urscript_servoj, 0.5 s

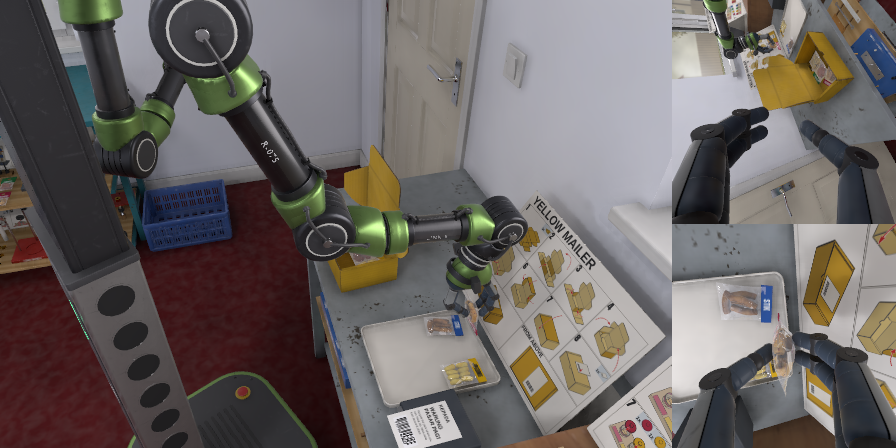R joints 26 15 70 1 -114 1, 485 -413 105, 18 -9 -98, 88 -44 20, 16, tips 0 -16 144, 12 17 146, -12 17 147. L joints 37 -13 126 28 -111 -98, 387 236 325, 36 -83 -42, -2 44 -90, 34, tips 0 26 145, 12 -25 147, -12 -25 147. Torso joints 796. Base. Camera -201 -859 977, 47 62 -63, 79 -62 -3
servoj([0.4455, 0.2645, 1.2201, 0.0101, -1.9820, 0.0202]) # right
rq_move(222) # right
set_thumb([0.000, -0.016, 0.144]) # right
set_index([0.012, 0.017, 0.146]) # right
set_middle([-0.012, 0.017, 0.147]) # right
servoj([0.6439, -0.2239, 2.1953, 0.4932, -1.9331, -1.7173]) # left
rq_move(186) # left
set_thumb([0.000, 0.026, 0.145]) # left
set_index([0.012, -0.025, 0.147]) # left
set_middle([-0.012, -0.025, 0.147]) # left
set_torso([0.796])
set_base([0.000, 0.000, 0.0000])

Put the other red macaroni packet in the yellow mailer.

servoj([0.4099, 0.1595, 1.3992, 0.0135, -1.9968, 0.0502]) # right
rq_move(252) # right
set_thumb([0.000, -0.002, 0.139]) # right
set_index([0.012, 0.005, 0.142]) # right
set_middle([-0.012, 0.004, 0.142]) # right
servoj([0.6456, -0.2241, 2.1955, 0.4937, -1.9337, -1.7186]) # left
set_index([0.012, -0.024, 0.147]) # left
set_middle([-0.012, -0.025, 0.146]) # left
set_base([0.000, 0.000, -0.0003])
